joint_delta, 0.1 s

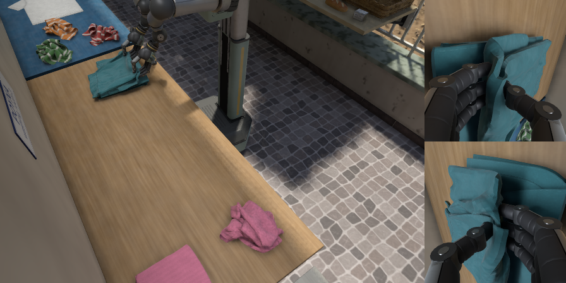R joints 103 16 -127 122 -65 -48 11, 536 -94 918, 67 0 -74, -74 -8 -67, 4, tips 0 -9 143, 23 12 147, 0 13 145, -23 14 148. L joints 103 14 -127 122 -65 -48 16, 536 84 918, 68 -1 -73, 73 -1 68, 5, tips 0 11 144, 23 -12 147, 0 -12 145, -23 -13 147. Torso joints 759. Base. Camera 776 1428 1898, -29 -57 -77, -89 47 -1

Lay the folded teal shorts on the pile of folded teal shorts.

R500499500500499500502496t500513494i500499500m500484492r500497499 L482515522499481492490495t500485493i500501499m500516492r500502499 B500500500
